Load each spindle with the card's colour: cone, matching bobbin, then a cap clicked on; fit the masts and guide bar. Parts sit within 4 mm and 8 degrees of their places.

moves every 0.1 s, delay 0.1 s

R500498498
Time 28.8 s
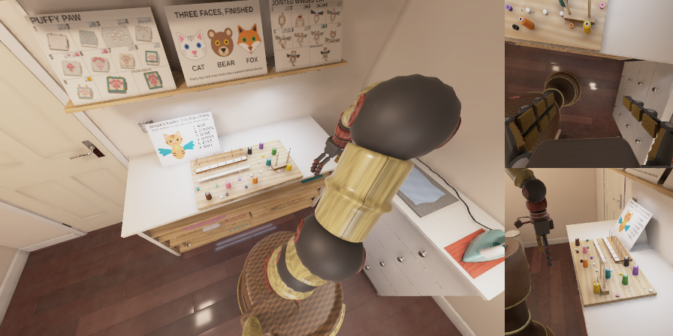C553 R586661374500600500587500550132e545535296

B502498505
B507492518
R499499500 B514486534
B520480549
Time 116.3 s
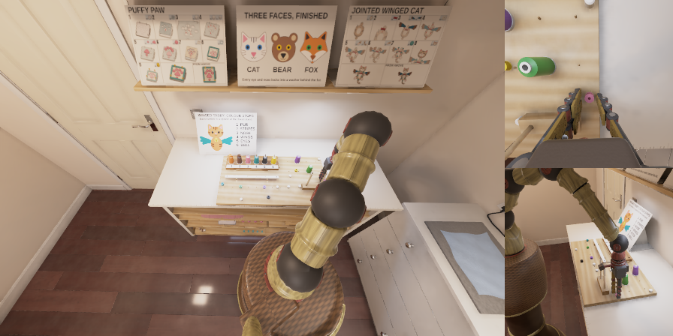C553 R613723399500600500600500498031e575577339

hold
hold
hold
hold
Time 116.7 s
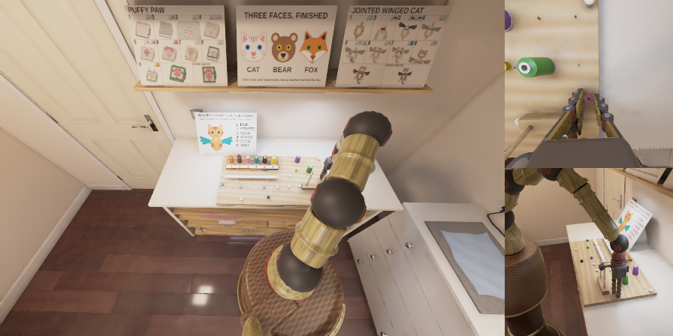C553 R613723399500600500600500498018e575577339

hold
R499497499
R498490499
R495481500
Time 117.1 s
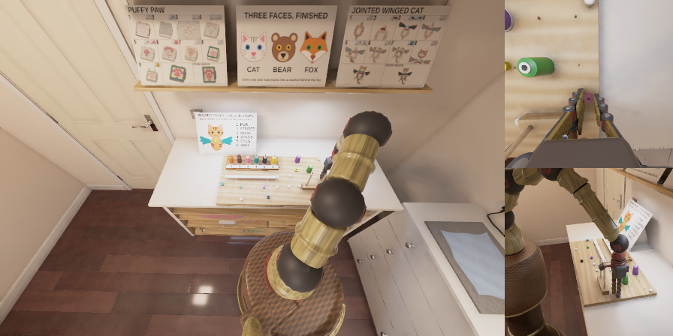C553 R613723399500600500600500498018e575577339

R484472503
R471469506
R460474510
R453482512
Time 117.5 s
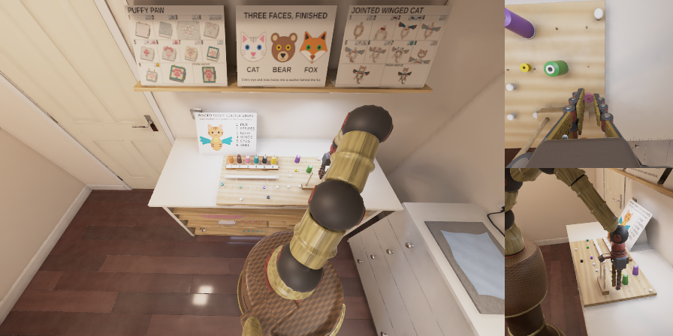C553 R604712402501600500600499498018e566568336

R450487513
R449488513
R449489512
R449489512
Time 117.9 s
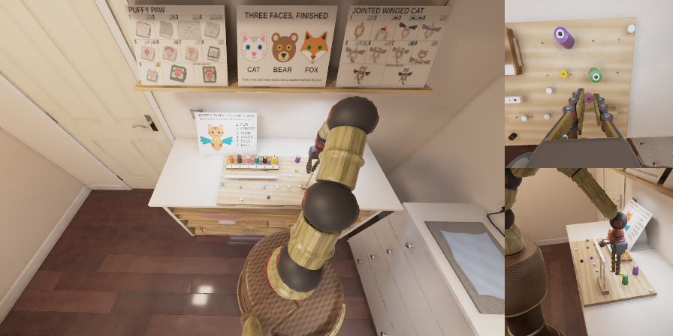C553 R586707408501600500600499498018e558565337

R449489512
R449489513
R449490513
R449490513
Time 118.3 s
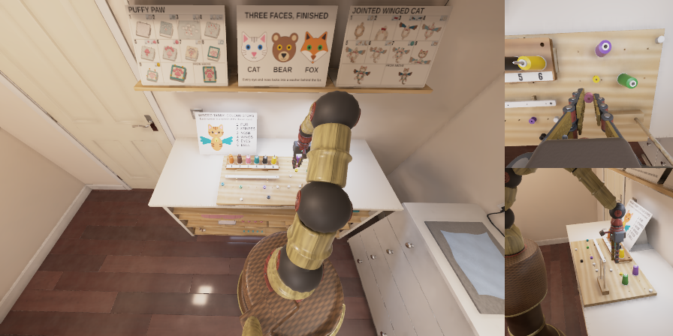C553 R564703414501600500600499498018e547562338

R449490513
R449490513
R449489513
R449489513
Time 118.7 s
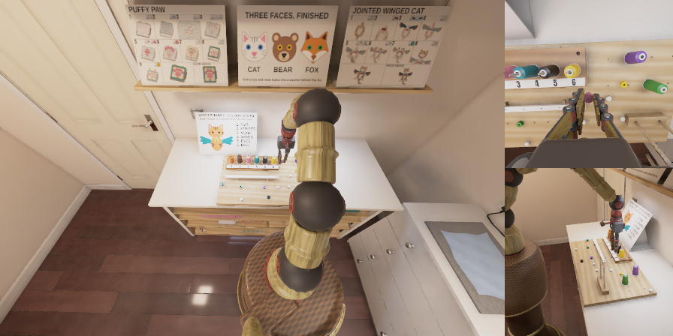C553 R542699420501600500600499498018e536562340

R449489513
R449490513
R449490513
R449489513
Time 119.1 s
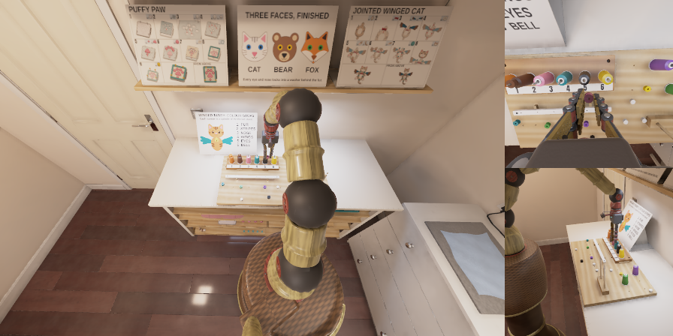C553 R520695426500600500600500498018e526563342

R452491512
R458494511
R467498508
R476501505
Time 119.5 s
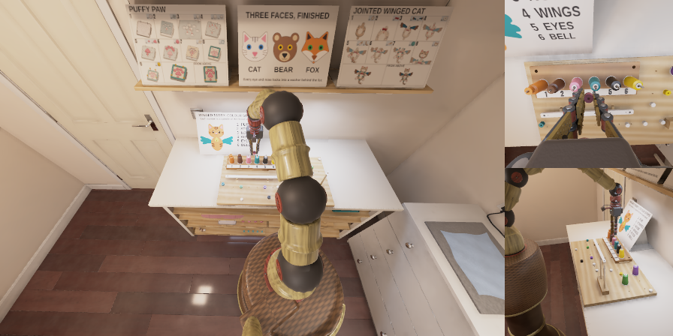C553 R498692433500600500600500498018e515567346

R486503502
R493503501
R497502500500500500500
R499501499
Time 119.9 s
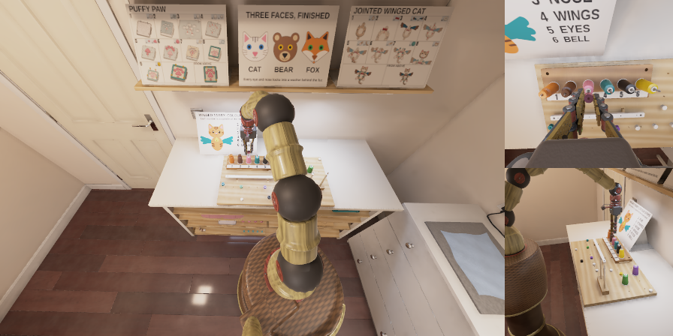C553 R492694434500600500600500498018e513569347

hold
hold
hold
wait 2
R500503499
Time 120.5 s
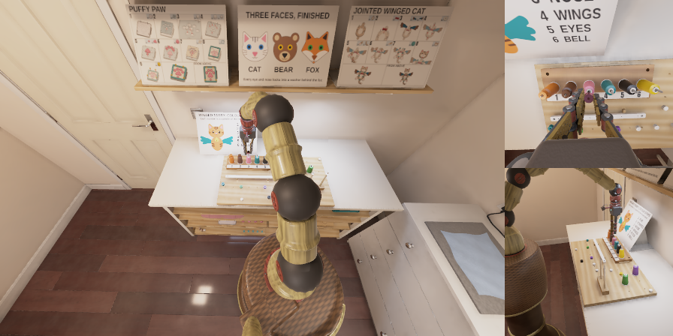C553 R492695435500600500600500498018e512570347

R500509498
R500512498
R500512499
R500511499
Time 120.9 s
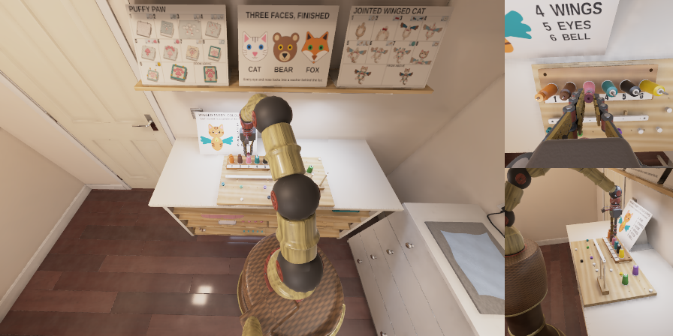C553 R492700435500600499600500498018e512572349

R500510499501500500500
R500505499
hold
hold
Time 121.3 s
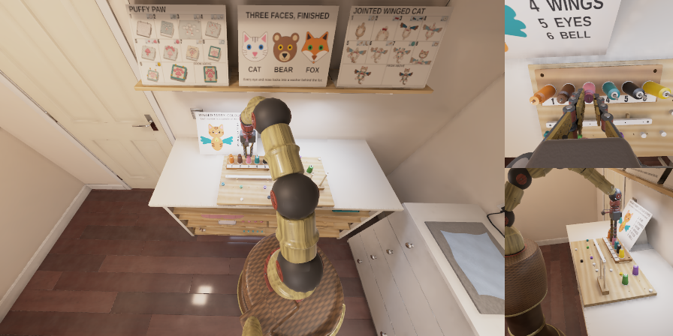C553 R492703435500600500600500498018e512573350

R500500498500500500513
hold
hold
hold
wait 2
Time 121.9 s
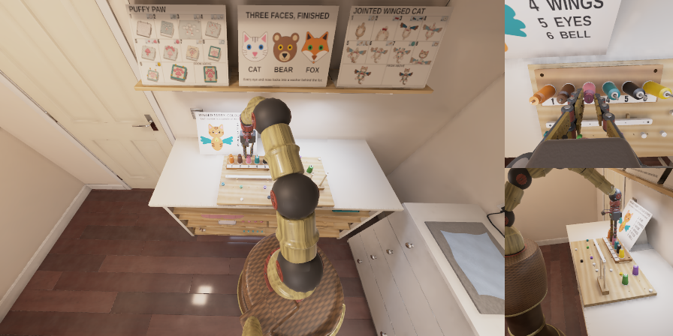C553 R492703435500600500600500498025e512574350

hold
hold
R500493499
R500486499
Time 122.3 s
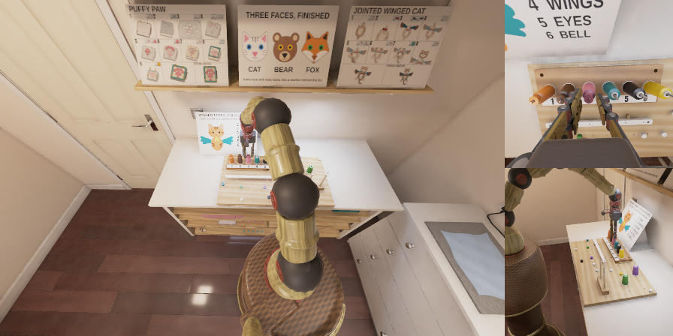C553 R492703434500600500600500498031e512573350

R497478496
R492474489
R482481480
R472498470
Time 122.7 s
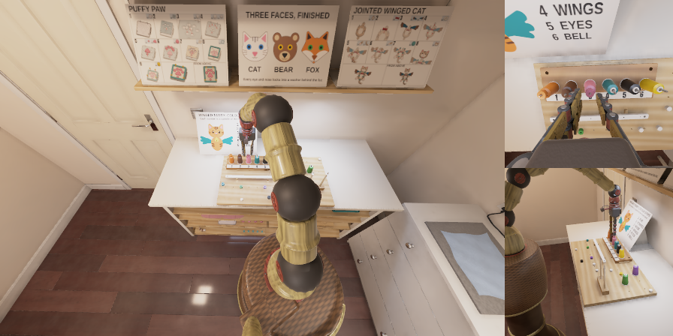C553 R490695432500600500600500498031e512569346

R466511464
R465514462
R465513462
R466513461
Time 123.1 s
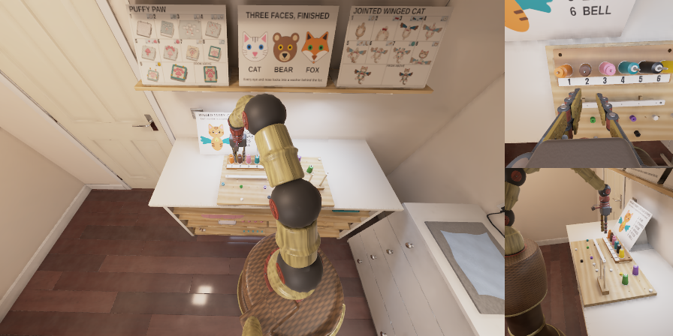C553 R477698419500600500600500498031e505565340

R466513462
R467514463
R469517466
R474520470
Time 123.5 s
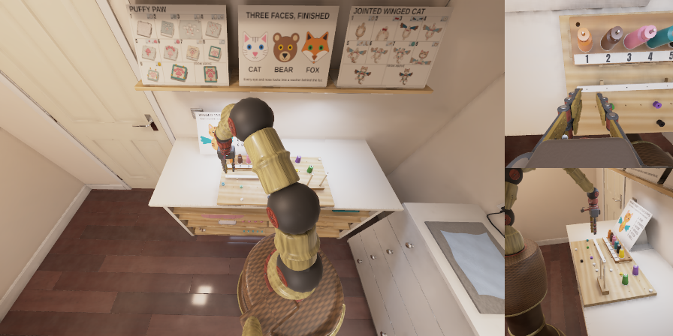C553 R461705403501600501600500498031e497564334

R480520478
R489519486
R495515492
R499509497
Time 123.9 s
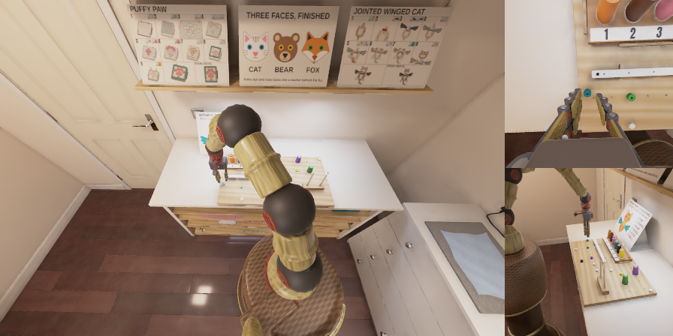C553 R452714394501600500600499498031e490568333

R500504498
R501502499
R501501499
hold
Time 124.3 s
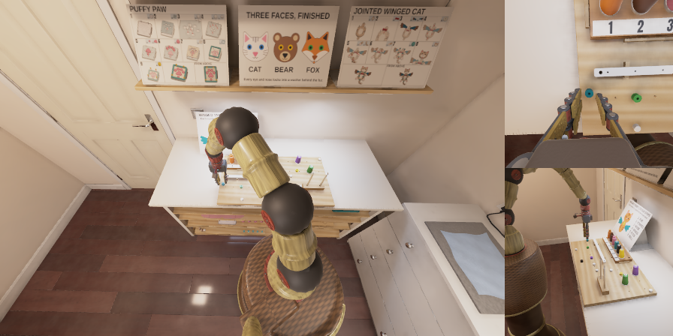C553 R451717393500600500600500498031e489570334

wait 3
R502498500
R503498500
R503499500
R503499500
